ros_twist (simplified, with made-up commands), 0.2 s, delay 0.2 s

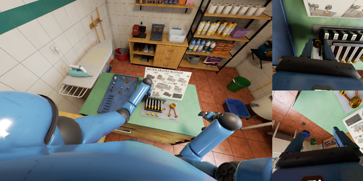R 389 -410 1106, 37 -23 -90, 53 85 1, 94. L 560 33 953, -1 0 -100, -9 -100 0, 32. Base. Camera 100 16 1718, 55 13 -82, 23 -97 0

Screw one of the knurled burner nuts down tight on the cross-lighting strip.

right_twist: {linear: {x: 0.000, y: 0.000, z: 0.000}, angular: {x: 0.00, y: 0.00, z: 0.00}}
right_gripper: {position: 0.094}
left_twist: {linear: {x: 0.002, y: 0.001, z: 0.002}, angular: {x: 0.00, y: 0.00, z: 2.18}}
left_gripper: {position: 0.032}
cmd_vel: {linear: {x: 0.000, y: 0.000}, angular: {z: 0.00}}
